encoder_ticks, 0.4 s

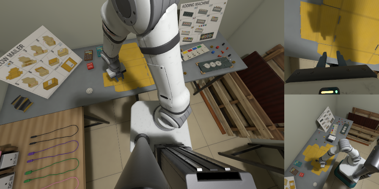R joints -47 23 125 -1 32 18, 342 305 94, -1 -1 -100, 50 -86 1, 32. Torso joints 491. Base. Camera -20 150 696, 36 -1 -93, -1 -100 0
1509,2313,3473,2042,2415,2247,32,491,0,0,2048

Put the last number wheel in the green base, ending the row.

1398,2383,3339,2049,2473,2300,32,491,0,0,2048
